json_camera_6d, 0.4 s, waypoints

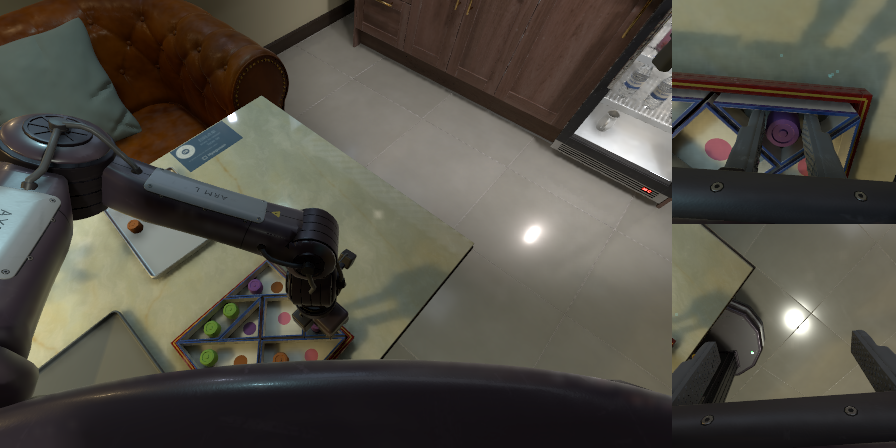R 427 -186 358, 0 51 86, 100 -2 1, 110. L -34 193 652, 0 52 85, 73 58 -35, 31. Base. Camera 696, 0 -52 -86
{"right": {"position": [0.427, -0.186, 0.358], "rotation": [-0.026, -0.859, 0.511, 1.000, -0.024, 0.010], "gripper": 0.110}, "left": {"position": [-0.034, 0.193, 0.652], "rotation": [0.683, -0.623, 0.382, 0.731, 0.584, -0.354], "gripper": 0.031}, "base": [0.000, 0.000, 0.000]}

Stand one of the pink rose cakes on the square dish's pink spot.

{"right": {"position": [0.427, -0.186, 0.358], "rotation": [-0.026, -0.859, 0.511, 1.000, -0.024, 0.009], "gripper": 0.110}, "left": {"position": [-0.068, 0.151, 0.635], "rotation": [0.674, -0.633, 0.381, 0.739, 0.573, -0.355], "gripper": 0.036}, "base": [0.000, 0.000, 0.000]}
